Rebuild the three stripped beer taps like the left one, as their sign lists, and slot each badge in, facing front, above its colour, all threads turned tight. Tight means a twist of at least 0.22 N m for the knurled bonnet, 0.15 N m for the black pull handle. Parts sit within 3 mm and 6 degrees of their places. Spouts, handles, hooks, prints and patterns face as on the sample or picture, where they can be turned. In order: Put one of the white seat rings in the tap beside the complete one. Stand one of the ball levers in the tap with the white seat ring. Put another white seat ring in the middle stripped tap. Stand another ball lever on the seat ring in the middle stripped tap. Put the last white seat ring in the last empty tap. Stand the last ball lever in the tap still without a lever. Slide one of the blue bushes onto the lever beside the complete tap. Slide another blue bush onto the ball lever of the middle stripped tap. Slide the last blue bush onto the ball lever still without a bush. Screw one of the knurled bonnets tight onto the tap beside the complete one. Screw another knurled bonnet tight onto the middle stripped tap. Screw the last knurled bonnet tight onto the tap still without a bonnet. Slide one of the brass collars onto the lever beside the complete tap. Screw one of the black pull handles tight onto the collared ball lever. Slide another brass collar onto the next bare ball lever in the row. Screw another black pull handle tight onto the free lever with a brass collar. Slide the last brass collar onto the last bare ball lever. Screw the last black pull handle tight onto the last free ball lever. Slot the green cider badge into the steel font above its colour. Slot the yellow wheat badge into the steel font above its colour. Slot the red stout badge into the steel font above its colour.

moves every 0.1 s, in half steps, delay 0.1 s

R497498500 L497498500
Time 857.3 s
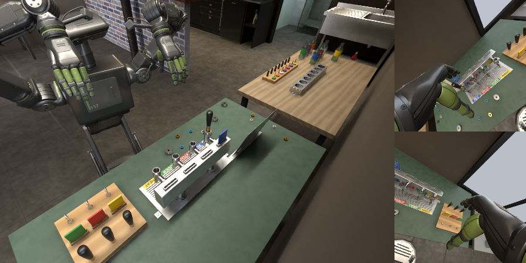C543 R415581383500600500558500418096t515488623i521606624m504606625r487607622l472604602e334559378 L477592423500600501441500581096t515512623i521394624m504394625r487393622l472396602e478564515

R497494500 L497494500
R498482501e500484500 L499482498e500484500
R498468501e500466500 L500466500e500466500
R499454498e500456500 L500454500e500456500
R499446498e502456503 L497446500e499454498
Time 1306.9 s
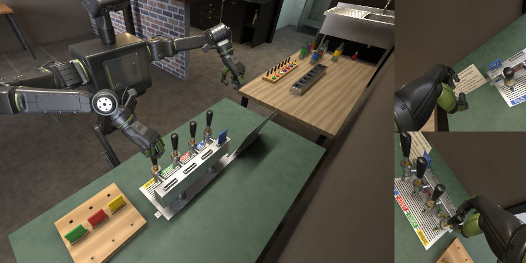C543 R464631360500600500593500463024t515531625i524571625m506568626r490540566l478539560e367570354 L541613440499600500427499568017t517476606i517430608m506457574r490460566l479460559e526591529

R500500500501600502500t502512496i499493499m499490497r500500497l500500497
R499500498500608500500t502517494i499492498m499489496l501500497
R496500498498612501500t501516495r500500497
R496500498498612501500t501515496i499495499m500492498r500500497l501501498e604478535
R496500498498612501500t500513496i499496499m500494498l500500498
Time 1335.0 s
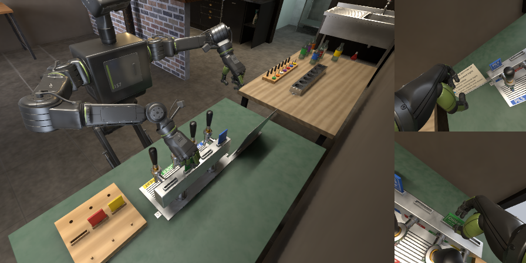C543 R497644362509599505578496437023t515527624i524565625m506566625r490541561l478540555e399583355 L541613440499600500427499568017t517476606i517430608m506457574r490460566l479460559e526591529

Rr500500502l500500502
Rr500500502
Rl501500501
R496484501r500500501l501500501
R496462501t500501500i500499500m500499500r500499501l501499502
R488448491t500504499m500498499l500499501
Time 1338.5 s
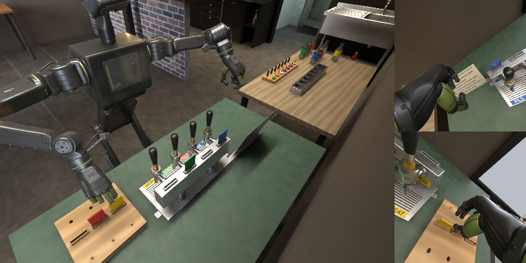C543 R427660336500600500571500430020t515529624i524564626m506564626r490540566l478539560e334595359 L541613440499600500427499568017t517476606i517430608m506457574r490460566l479460559e526591529

R500498503
hold
hold
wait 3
R498520504
R495542507
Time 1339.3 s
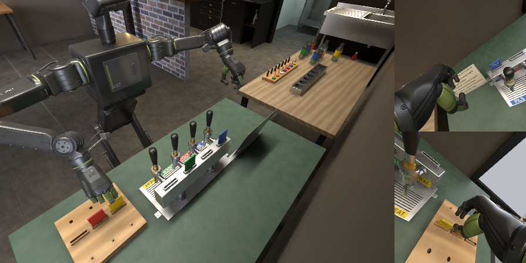C543 R427661336500600500571500430020t515529624i524564626m506564626r490540566l478539560e335595359 L541613440499600500427499568017t517476606i517430608m506457574r490460566l479460559e526591529

R495550507e512504496
R497544502t500506500i500494500m500494500
R498534501500500500500
R497524502t500505500i500493500m500494500
R500510503t500505500i500493500m500494500
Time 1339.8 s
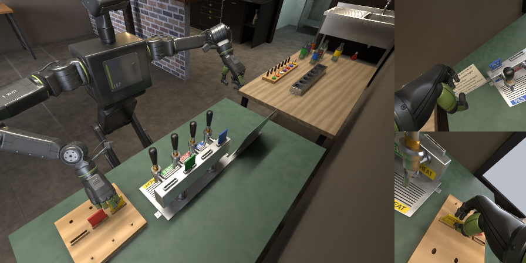C543 R427673337500600500572500430010t515534625i524559626m506559626r490540566l478539560e337597358 L541613440499600500427499568017t517476606i517430608m506457574r490460566l479460559e526591529

Rt500505500i500493500m500494500
Rt500505500i500494499m500494499
Rt500504498i499496498m500498498
Rt501510496i498495497m499497497r500500498l501500498
Rt502516494i498493497m499495497r500500497
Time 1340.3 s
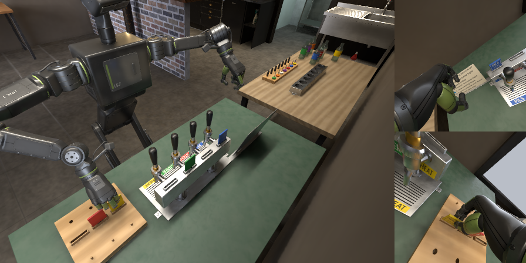C543 R427674337500600500572500430003t515536625i524553626m507554625r490540566l478539560e338597357 L541613440499600500427499568017t517476606i517430608m506457574r490460566l479460559e526591529

Rr500500497l501500497
Rr500500497
Ri498492497m500494497r500500497l501500497
Rr500500497
R498494501
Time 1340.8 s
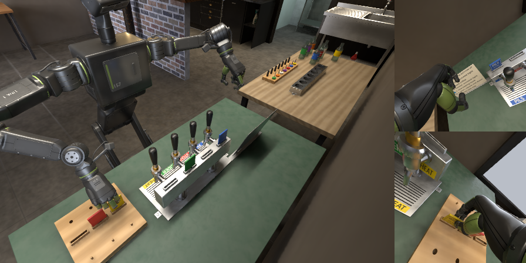C543 R427674337500600500572500430001t515538624i524554626m506554625r490540561l479539555e338597357 L541613440499600500427499568017t517476606i517430608m506457574r490460566l479460559e526591529

R498478501r500500497l500500498
R501458502
R508440504498500501500
R519426505r500501498l500501498
R535414508497500505500
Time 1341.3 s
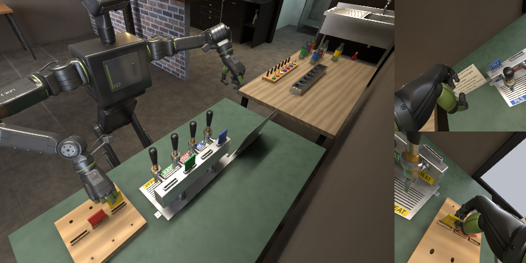C543 R428664337500600499571500430001t515538624i524554626m507554625r490540558l479539553e336596358 L541613440499600500427499568017t517476606i517430608m506457574r490460566l479460559e526591529

R546406510495500507500e546464481
R554404511495500507500r499501499l500501499e554454481
R557406511494500505500e563452483
R565414512494500505500
R575422515495500504500r500502500l500501500
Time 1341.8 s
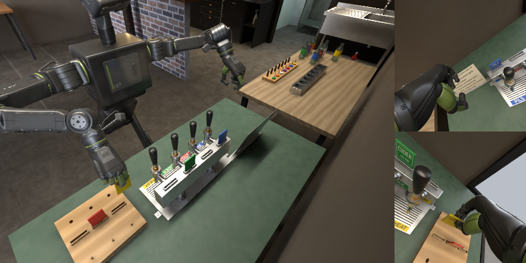C543 R442639339495600495571500430001t515538624i524554626m507554625r490541556l478541551e348586354 L541613440499600500427499568017t517476606i517430608m506457574r490460566l479460559e526591529

R586440516497500505500
R595458517495500504500
R598480518495500504500
R591500515495500504500
R577514514495500504500
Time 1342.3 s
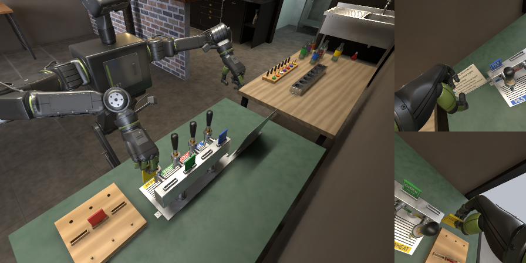C543 R467628343490599491571501430001t515538624i524554626m507554625r490543556l478542551e375575352 L541613440499600500427499568017t517476606i517430608m506457574r490460566l479460559e526591529

R557526511494500502500e570500511
R536534507496500501500
R521532504497500500500
R508528501
R500518500
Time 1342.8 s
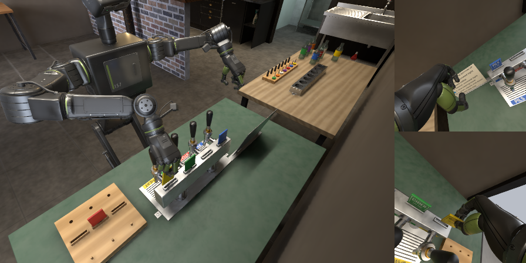C543 R480636345488598488571500430001t515538624i524554626m507554625r490543556l478542551e392576354 L541613440499600500427499568017t517476606i517430608m506457574r490460566l479460559e526591529

R497508500500500500500
hold
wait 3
R496498501
R494498499
hold
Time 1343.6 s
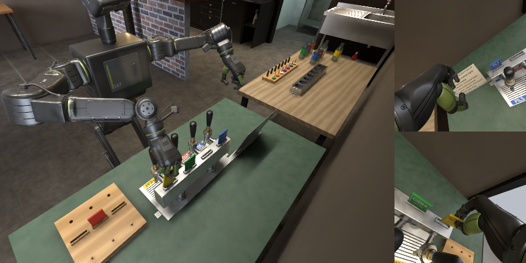C543 R480638345487598488571500430001t515538624i524554626m507554625r490543556l478542551e393577354 L541613440499600500427499568017t517476606i517430608m506457574r490460566l479460559e526591529

hold
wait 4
R497500502499502498500
R495502504499504498500
R495504504499504498500
R497506502
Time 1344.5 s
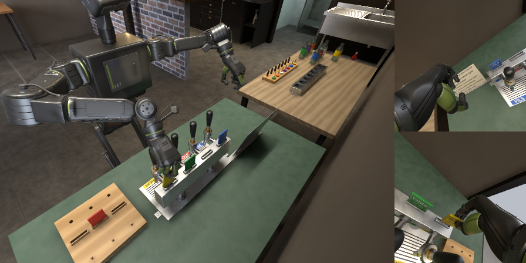C543 R480638345488598487570499429001t515538624i524554626m507554625r490543556l478542551e393578354 L541613440499600500427499568017t517476606i517430608m506457574r490460566l479460559e526591529

R498506501
R501504502
R502502503
R501502507
R499500508
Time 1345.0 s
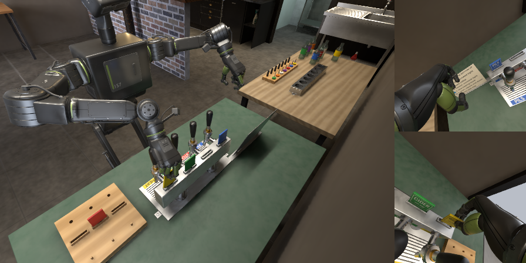C543 R480640345488598487570499428001t515538624i524554626m507554625r490543556l478542551e394578354 L541613440499600500427499568017t517476606i517430608m506457574r490460566l479460559e526591529

R502500509
R499500506503500498500
R495500497508500491500
R490502490511500489500
R487504490513500487500
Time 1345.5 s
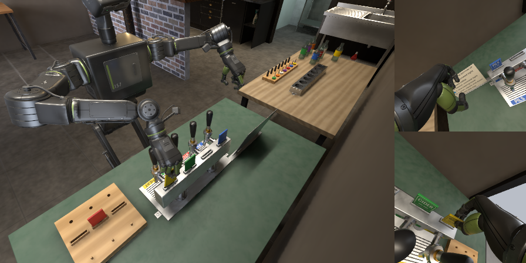C543 R481641347491599489570499428001t515538624i524554626m507554625r490543556l478542551e393579354 L541613440499600500427499568017t517476606i517430608m506457574r490460566l479460559e526591529

R488504491511500489500
R491504492510500490500
R492506493508500491500
R493508495508500494500
R496508498t503514495i498492497m499495498r500500499
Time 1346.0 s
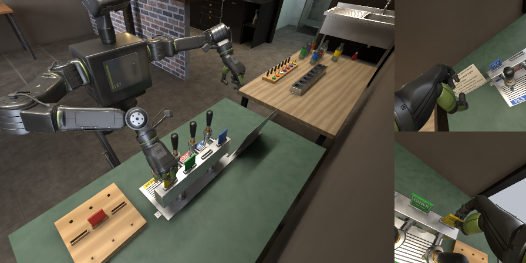C543 R479643344501600500570499428001t515538624i524554626m507554625r490543556l478542551e385584351 L541613440499600500427499568017t517476606i517430608m506457574r490460566l479460559e526591529

R496506498
hold
hold
R498500501t502509497i498494498m500496499
Rt500502500i500499500m500499500
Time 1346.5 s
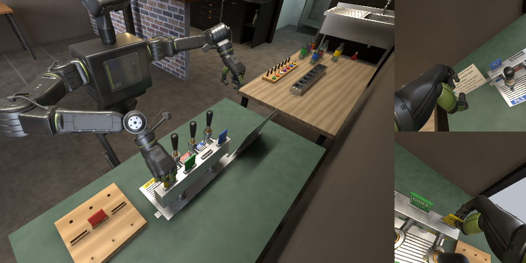C543 R479644344502600501570500428001t515538624i524554626m506555625r490543556l478542551e385584351 L541613440499600500427499568017t517476606i517430608m506457574r490460566l479460559e526591529

Rt500498500i500501500m500501500
Rt500497500i500504500m500504500
Rt500494499i500509499m500507499r500500501l500500501
Rt500491500i500512500m500510500r500498504l500498504
Rt500494500i500508500m500507500r500499504l500499503
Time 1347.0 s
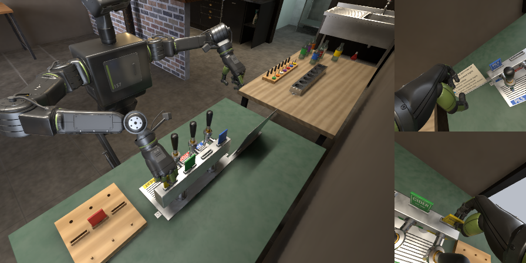C543 R479644344502600501569500428013t515533624i524560625m506560625r490543556l478542551e385584351 L541613440499600500427499568017t517476606i517430608m506457574r490460566l479460559e526591529

Rr500498506l501498505
Rl500500503
Ri500499500r500500503l500500503
Rr500500502l500500502
Rr500500502
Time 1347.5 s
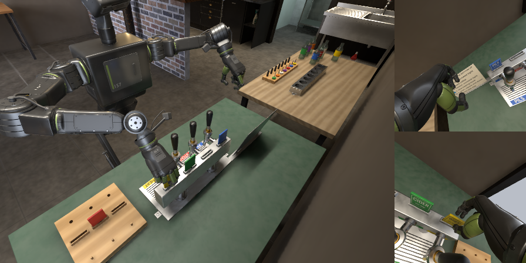C543 R479644344502600501570500428023t515528624i524566626m506566625r490541563l478540557e385584351 L541613440499600500427499568017t517476606i517430608m506457574r490460566l479460559e526591529

R497496500r500500502
Rl501500501
R497492500r500500501
R496472501l501499501
R493456498t500501500i499498500m500499500
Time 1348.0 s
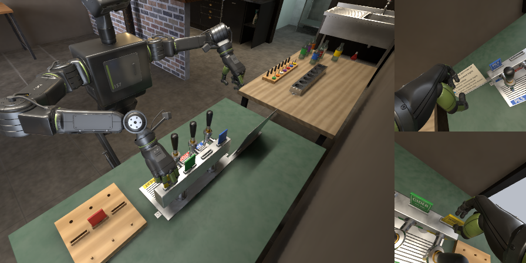C543 R479643344502600501569500428022t515528624i524565626m506566625r490540566l479540559e385584351 L541613440499600500427499568017t517476606i517430608m506457574r490460566l479460559e526591529

R483454488t500506499i499496499m500497499r500500499l500500499
R466466473t500501500i500500499m500499500r499500500l500500501
R443482450i500501500r500500501l500500501
R427498436r500500501l500500501
R417510433498498501500e425514498
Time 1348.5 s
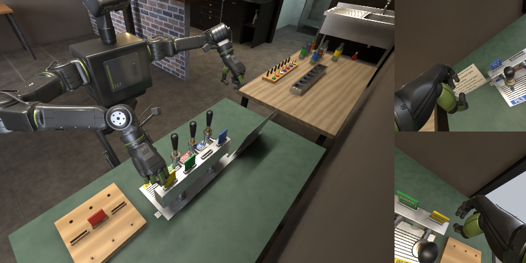C543 R470635336502600501569500428019t515530624i524564625m506564625r490540566l479539560e377581351 L541613440499600500427499568017t517476606i517430608m506457574r490460566l479460559e526591529

R412522439e423516502
R406530452e417522507
R403538467e417528511
R402544478e417530517
R405546488498498501500
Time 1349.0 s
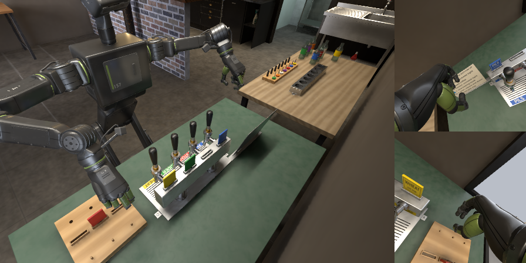C543 R442644322501600501570500429020t515529624i523564625m506564625r490540567l479539560e349589353 L541613440499600500427499568017t517476606i517430608m506457574r490460566l479460559e526591529

R409546495
R416544497
R427538501
R438534505
R451528505
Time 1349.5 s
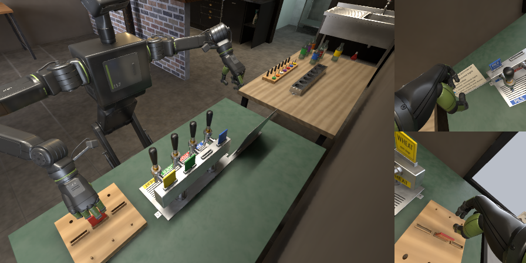C543 R422655322501600500571500429020t515529624i523564625m506564625r490540567l479539560e333594360 L541613440499600500427499568017t517476606i517430608m506457574r490460566l479460559e526591529

R462520504
R474512505
R482508504
R491502502498498501500
R498498501
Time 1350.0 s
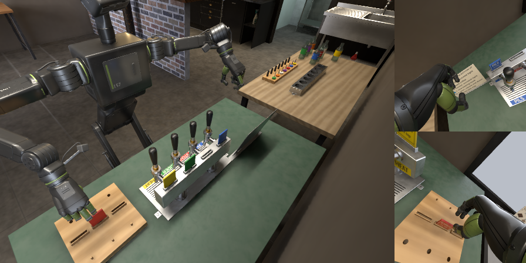C543 R414660323500600500571500430020t515529624i523564625m506564625r490540567l479539560e326597365 L541613440499600500427499568017t517476606i517430608m506457574r490460566l479460559e526591529

R501496502500500500500
hold
hold
R498498501
hold
R500498503
hold
hold
R500498503
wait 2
